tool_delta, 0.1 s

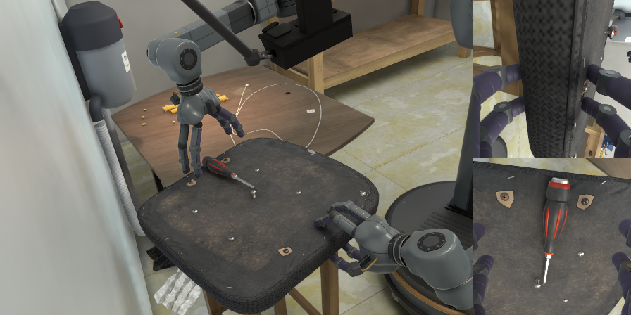R -140 587 961, 13 99 5, 63 -12 77, 151, tips 23 -87 176, 22 87 176, -22 87 176, -22 -87 176. L 125 706 723, -55 42 72, -26 -91 33, 63, tips 22 45 175, 22 -37 175, -22 -36 175, -22 45 175. Camera 873, -7 54 84, 99 14 0

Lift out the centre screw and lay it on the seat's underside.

R489497501502500485481t500513500i500489500m500489500r500512500 L500499501502499501485t500468491i501542485m501542482r500451485
